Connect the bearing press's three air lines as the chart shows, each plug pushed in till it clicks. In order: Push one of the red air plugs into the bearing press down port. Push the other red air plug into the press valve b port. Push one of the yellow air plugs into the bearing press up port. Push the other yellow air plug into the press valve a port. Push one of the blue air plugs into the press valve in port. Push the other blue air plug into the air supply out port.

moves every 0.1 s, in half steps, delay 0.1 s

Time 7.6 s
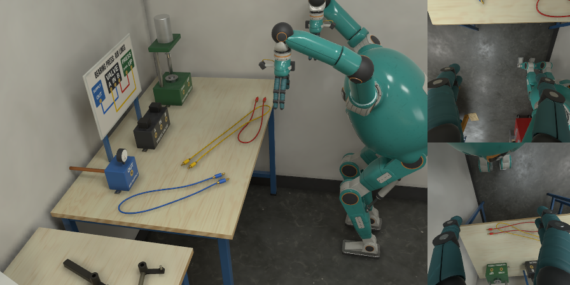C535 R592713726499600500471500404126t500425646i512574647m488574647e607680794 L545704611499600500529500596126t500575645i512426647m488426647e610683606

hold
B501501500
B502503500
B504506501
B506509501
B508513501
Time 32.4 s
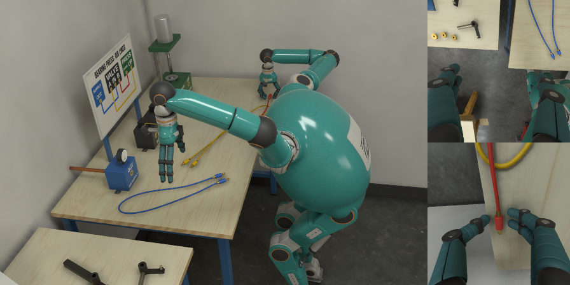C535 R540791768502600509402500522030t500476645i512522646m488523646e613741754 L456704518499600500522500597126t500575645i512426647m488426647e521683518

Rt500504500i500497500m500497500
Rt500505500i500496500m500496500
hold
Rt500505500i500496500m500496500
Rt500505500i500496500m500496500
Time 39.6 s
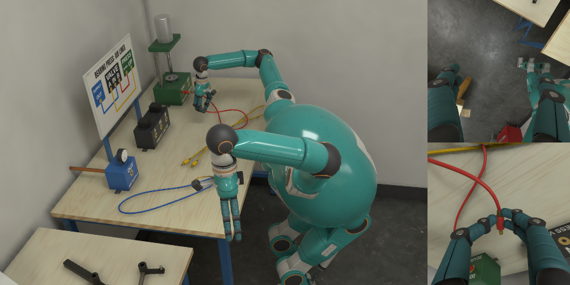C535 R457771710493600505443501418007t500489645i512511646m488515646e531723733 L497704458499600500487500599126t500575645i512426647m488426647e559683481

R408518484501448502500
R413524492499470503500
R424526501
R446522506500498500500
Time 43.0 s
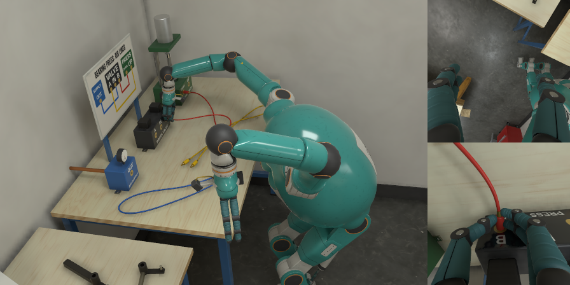C535 R419779708491600502476500403007t500489645i512511646m488514646e499717717 L497704458499600500487500599126t500575645i512426647m488426647e559683481

R501502497t500509495i500494496m500493497
Rt500493500i500507500m500504500
R502498499t500488501i500512501m500508501
R508486499t500487501i500513501m500509501
R518472496i500508501
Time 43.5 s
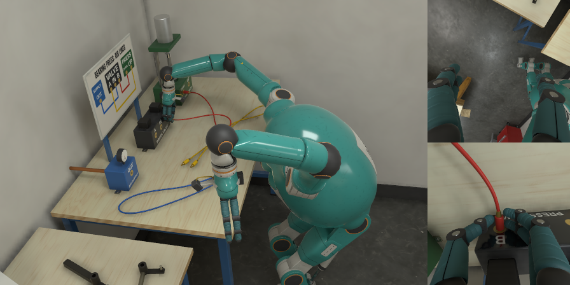C535 R419779708491600502476500403021t500481645i512518646m488519646e499717717 L497704458499600500487500599126t500575645i512426647m488426647e559683481

R542460490t500497500i500503500m500503500
R563456479500496500500
R572466450499480498500t500501500
R567482420499464498500
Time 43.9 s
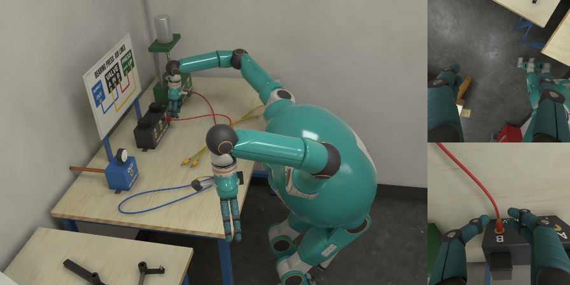C535 R429771704490600502479500402031t500475645i512523647m488523647e506716722 L497704458499600500487500599126t500575645i512426647m488426647e559683481

R548494396499448498500
R529498382499438498500
R517500376497434499500
R513504376497434499500
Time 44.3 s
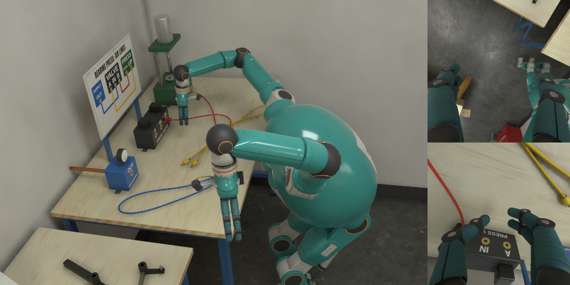C535 R439769681491600499520501402030t500476645i512523647m488523647e509716723 L497704458499600500487500599126t500575645i512426647m488426647e559683481

R513508376499434498500
R513512381499434498500
R515520391497440499500
R516530403497450499500e455496459
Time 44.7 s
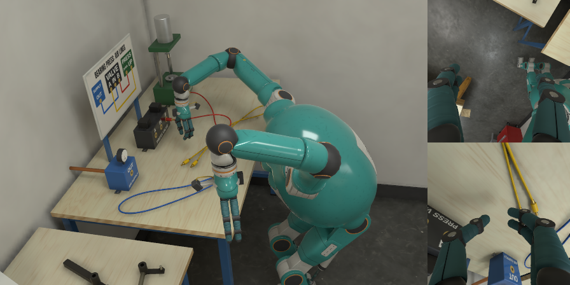C535 R442771655493600495564500423030t500476645i512523647m488523647e498711714 L497704458499600500487500599126t500575645i512426647m488426647e559683481

R514532433498470501500
R511528460498486501500
R506514484
R503504497
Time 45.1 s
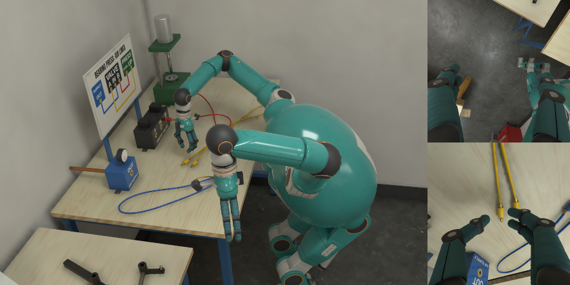C535 R445777641495600493578500438030t500476645i512523647m488523647e491710707 L497704458499600500487500599126t500575645i512426647m488426647e559682481

hold
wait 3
R499500503
hold
hold
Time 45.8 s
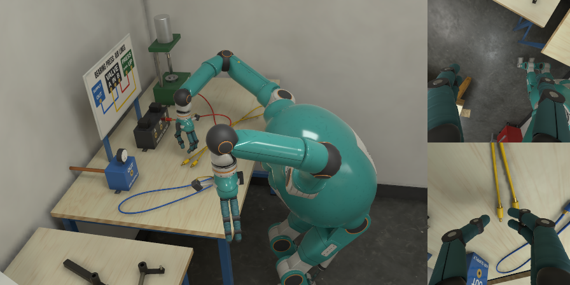C535 R445777642495600493578500438030t500476645i512523647m488523647e491711707 L497704458499600500487500599126t500575645i512426647m488426647e559683481

hold
R497514497
R493532494
R490548493
R493556494500498500500
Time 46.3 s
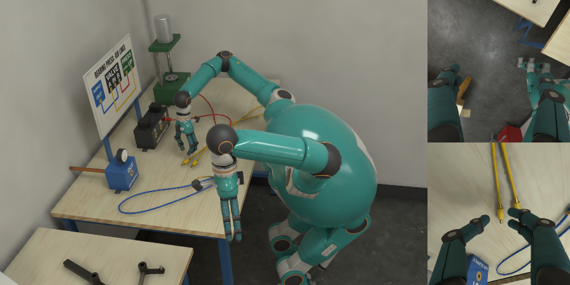C535 R444781641495600493578500438030t500476645i512523647m488523647e490711706 L498704458499600500487500599126t500575645i512426647m488426647e559683481

R497548497
R499534498
R500516500
R500506500
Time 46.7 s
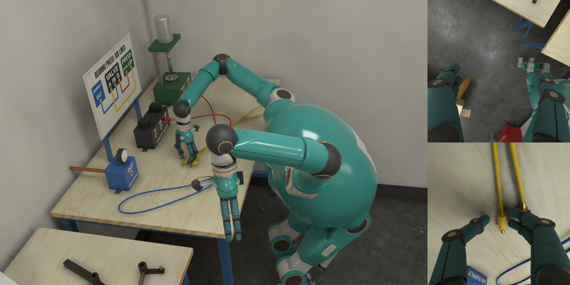C535 R443791640495600493579499438030t500476645i512523647m488523647e487713704 L497704458499600500487500599126t500575645i512426647m488426647e559683481

hold
hold
R502502499t500505500i500496500m500495500
R505502498
R505502498m500495500
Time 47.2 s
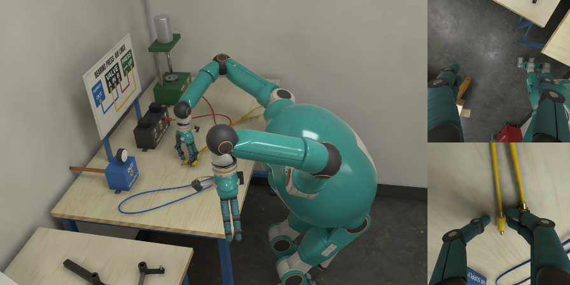C535 R443791640495600492579499438026t500478645i512521646m488521647e487713704 L497704458499600500487500599126t500575645i512426647m488426647e559683481

R504502498t500505500i500496501m500495500
Rm500495500
Rt500505500i500496500m500495500
Rt500505500i500495500m500495500
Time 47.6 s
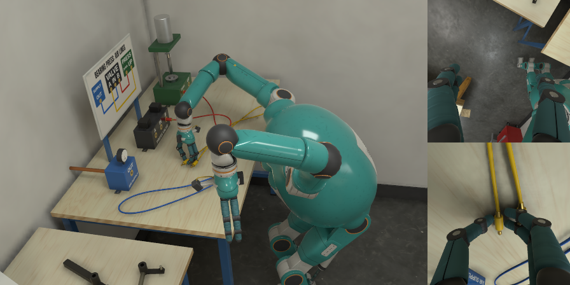C535 R444791639495600492579499438016t500483645i512517646m488516647e487713704 L498704458499600500487500599126t500575645i512426647m488426647e559683481

Rt500505500m500495500
Rt500499500i500496500m500500499
Ri500496500m500500499
R500504500i500496500
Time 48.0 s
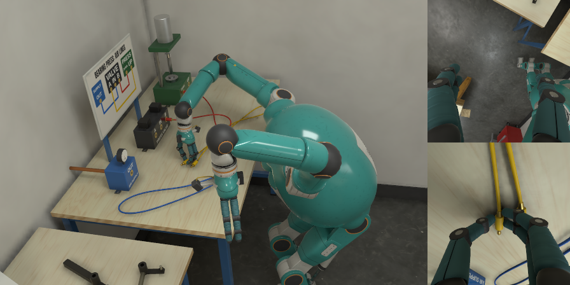C535 R444791639495600492579499438012t500485646i512513646m488515647e487713704 L498704458499600500487500599126t500575645i512426647m488426647e559683481

Ri500496500
Ri500496500
Ri500495500
Rt500505498i500497499m500497499
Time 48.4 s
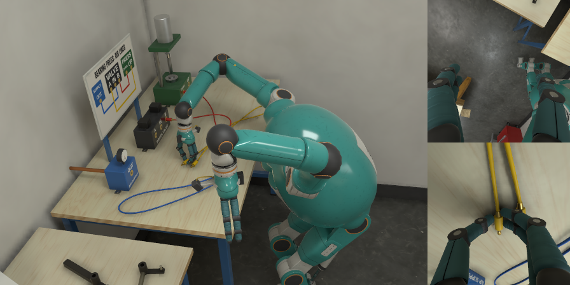C535 R444791639495600492579499438012t500483646i512511646m488515646e487713704 L498704458499600500487500599126t500575645i512426647m488426647e559683481

Rt500516494i500490496m500489496
Rt500524488i500483492m500482493
Rt500526486i500480490m500480491
hold
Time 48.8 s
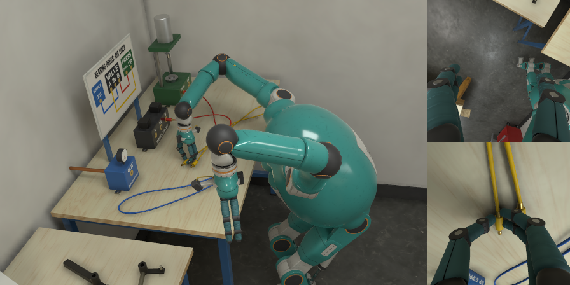C535 R444791639495600492579499438007t500487645i512510646m488513646e487713704 L498704458499600500487500599126t500575645i512426647m488426647e559683481

hold
R499484503
R499460503
R500428500501500502500
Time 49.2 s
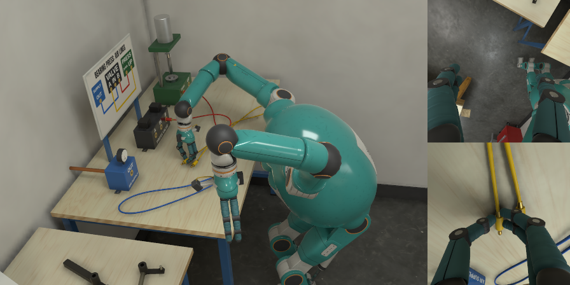C535 R444789639495600493579499438007t500487644i512510646m488513646e487713704 L497704458499600500487500599126t500575645i512426647m488426647e559683481

R501410497e512482503
R499422498e510486502
R500446500e504492498
R500472500e502496499
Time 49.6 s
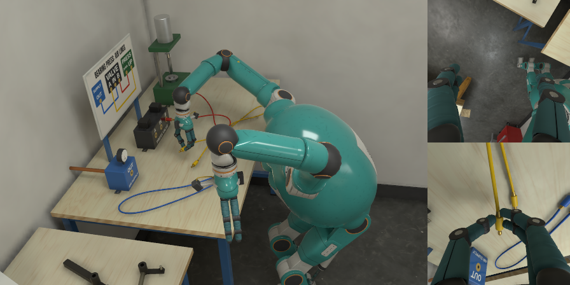C535 R444772639494600493579500438007t500487644i512510646m488513646e490709705 L498704458499600500487500599126t500575645i512426647m488426647e559683481

R500492500e499498498
hold
hold
hold
hold
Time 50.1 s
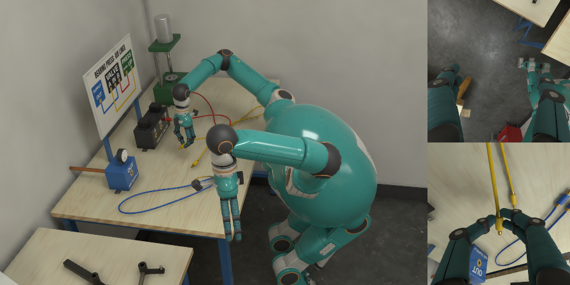C535 R444770639494600493579500438007t500487644i512510646m488513646e490709705 L497704458499600500487500599126t500575645i512426647m488426647e559683481

hold
B500498499
B500494497
B500488493
B500481490
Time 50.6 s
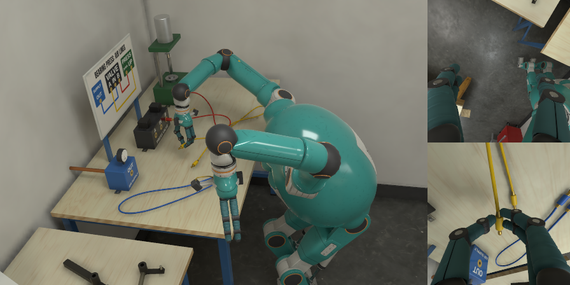C535 R444770640494600493579500438007t500487644i512510646m488513646e491709707 L497704459499600500488500599126t500575645i512426647m488426647e558683482

B499475487
B499471485
B499469483
B499467482
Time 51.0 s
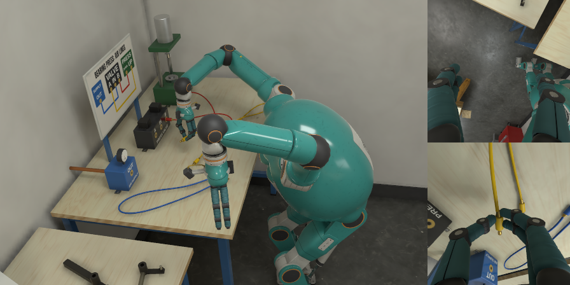C535 R445770655494600493576500435007t500487644i512510646m488513646e494709719 L491704472499600500492500600126t500575645i512426647m488426647e553683493

B499466481
B500466481
B500468483
B499472485
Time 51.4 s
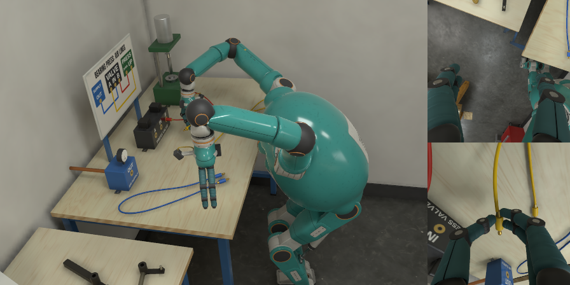C535 R447770677494600494572500431007t500487644i512510646m488513646e500709738 L482704492499600500497500600126t500575645i512426647m488426647e545683508

B499476487
B500481489
B500487492
B500493496
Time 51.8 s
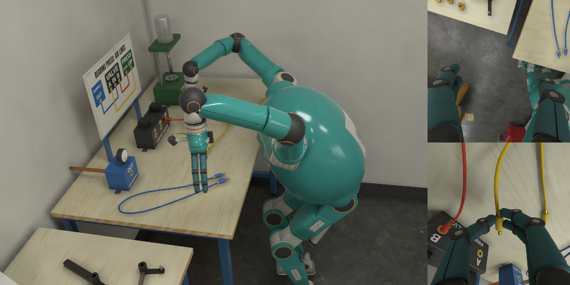C535 R450770693493600494569500428007t500487644i512510646m488513646e504709752 L477704506499600500501500600126t500575645i512426647m488426647e541682520

hold
hold
hold
hold
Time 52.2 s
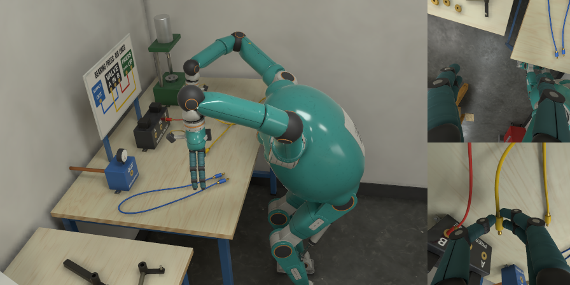C535 R450770696493600494569500427007t500487644i512510646m488513646e505709754 L476704508499600500502500600126t500575645i512426647m488426647e540683522

hold
R504500517
R505500537500504500500
R509502566500514500500
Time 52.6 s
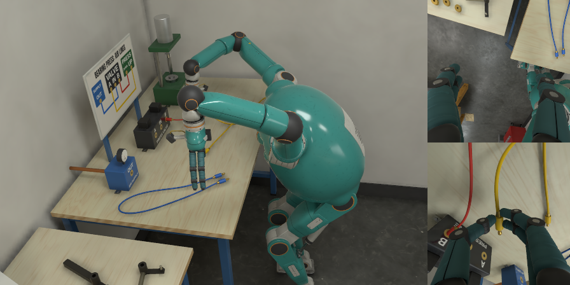C535 R450770697493600494569500428007t500487644i512510646m488513646e506709755 L476704508499600500502500600126t500575645i512426647m488426647e540683522

R513502591500524500500
R515502609500532500500
R515502616500538500500
R517502620502540499500
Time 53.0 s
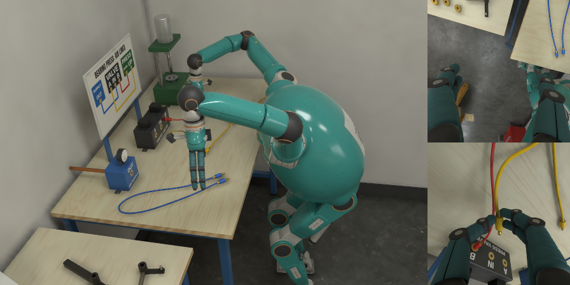C535 R452771715492600495556500417007t500487644i512510646m488513646e517712764 L476704509499600500502500600126t500575645i512426647m488426647e540683522

R518502621502540499500
R518502621502540499500
R517502620500540500500
R517502620502540499500
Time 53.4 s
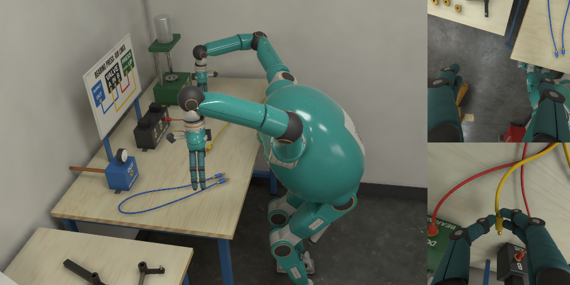C535 R456771742491600497528500404007t500487644i512510646m488513646e531717771 L476704509499600500502500600126t500575645i512426647m488426647e540683522

R517502620502540499500
R514502619502540499500e528506506
R512504620503540501500e518498503
R502510619503534501500
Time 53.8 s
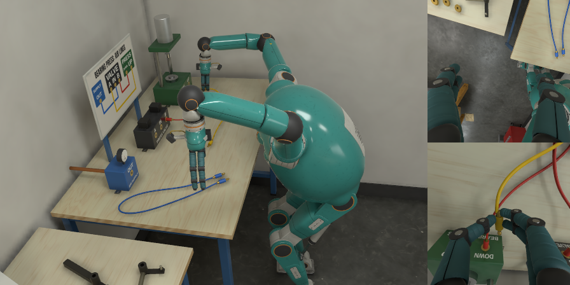C535 R459771769491600499498499400007t500487644i512510646m488513646e540721774 L476704509499600500502500600126t500575645i512426647m488426647e540683522

R487516610500524500500
R467524590502514499500
R454530562
R455526533
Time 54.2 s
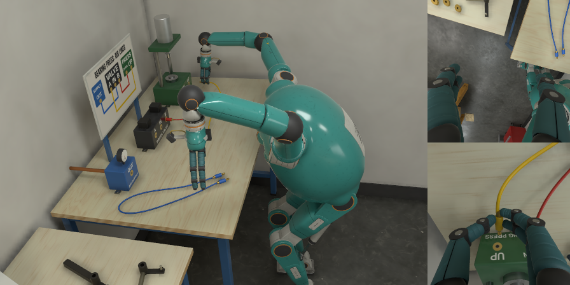C535 R457775792492600501478499402007t500487644i512510646m488513646e535720773 L476704509499600500502500600126t500575645i512426647m488426647e540683522

R466518514
R482508505
hold
R500500500501500502500
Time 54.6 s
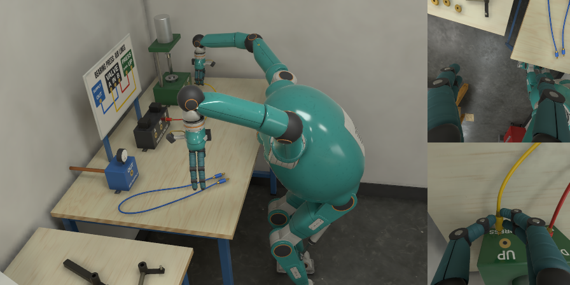C535 R450779797492600502478500403007t500487644i512510646m488513646e524718769 L476704509499600500502500600126t500575645i512426647m488426647e540683522

hold
hold
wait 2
R501500497
hold
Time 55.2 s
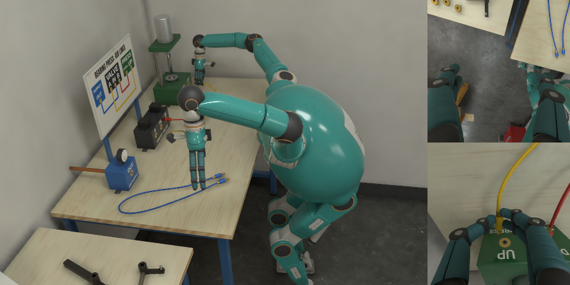C535 R449779797491600502478500403007t500487644i512510646m488513646e525718769 L476704509499600500502500600126t500575645i512426647m488426647e540683522

hold
hold
R495502496500498500500
R490502492500496500500
R489500490500494500500
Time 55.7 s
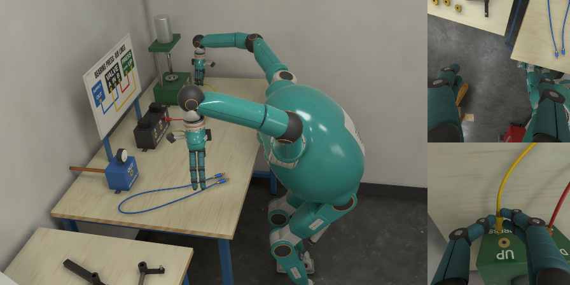C535 R449779796491600502478500402007t500487644i512510646m488513646e525718769 L476704509499600500502500600126t500575645i512426647m488426647e540683522

R490500492
R493500497500498500500
R497500499
hold
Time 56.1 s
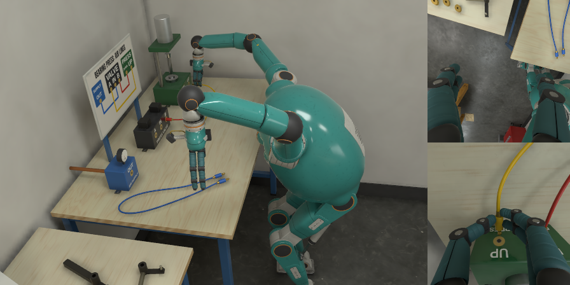C535 R447780795491600502481500402007t500487644i512510646m488513646e523718769 L476704509499600500502500600126t500575645i512426647m488426647e540683522

R500500500
hold
R492500503
R486500504
R483500504
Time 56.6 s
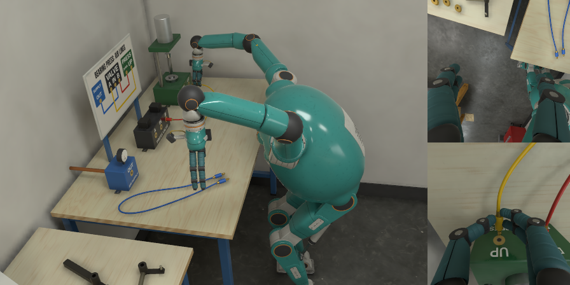C535 R446780795491600502481500402007t500487644i512510646m488513646e522718768 L476704509499600500502500600126t500575645i512426647m488426647e540683522

R482500505
R483500506
R483500504
R483498504
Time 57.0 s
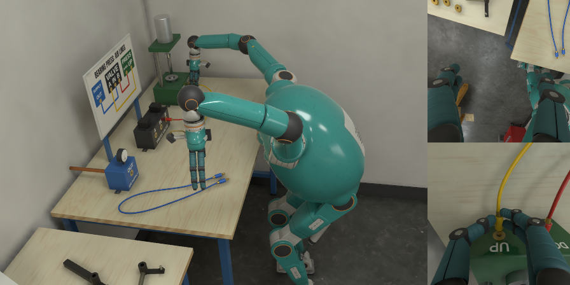C535 R442780796491600502481500402007t500487644i512510646m488513646e517718766 L476704509499600500502500600126t500575645i512426647m488426647e540683522

R483498504
R481500503
R479500504
R479500504
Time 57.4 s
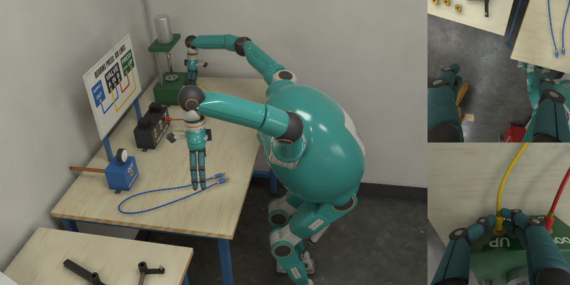C535 R439780797492600501481500402007t500487644i512510646m488513646e512719763 L476704508499600500502500600126t500575645i512426647m488426647e540683522

R476500503
hold
hold
R491500501
